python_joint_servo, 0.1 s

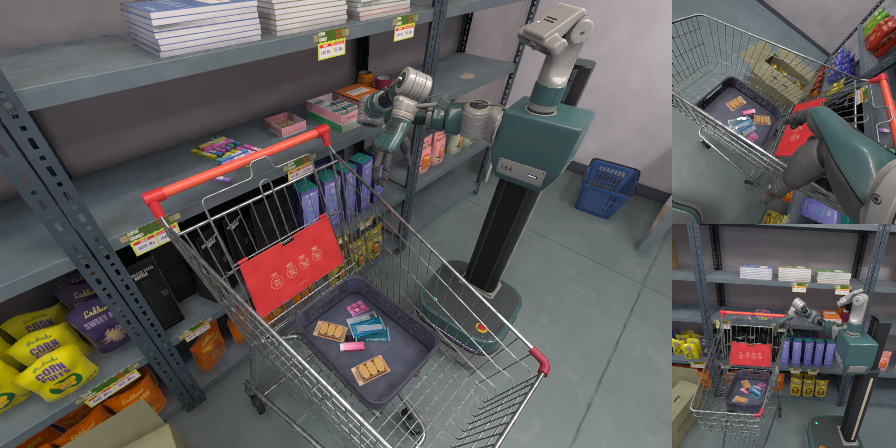R joints 79 68 -43 127 83 -100 59, 433 -215 1015, -7 13 -99, 99 -6 -8, 96, tips 15 -12 123, 23 106 124, 6 106 125, -10 40 66, -21 39 60. Torso joints 557. Camera 1111 200 1495, -55 -52 -65, -68 73 -1
arm.servo_j([1.378, 1.192, -0.757, 2.216, 1.445, -1.744, 1.028])
arm.gripper.move(0.096)
arm.move_thumb(0.015, -0.012, 0.123)
arm.move_index(0.023, 0.106, 0.124)
arm.move_middle(0.006, 0.106, 0.125)
arm.move_ring(-0.010, 0.040, 0.066)
arm.move_little(-0.021, 0.039, 0.060)
torso.move(0.557)

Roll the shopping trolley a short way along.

arm.servo_j([1.381, 1.168, -0.776, 2.224, 1.413, -1.765, 1.047])
arm.move_thumb(0.015, -0.008, 0.124)
arm.move_index(0.023, 0.099, 0.125)
arm.move_middle(0.006, 0.102, 0.125)
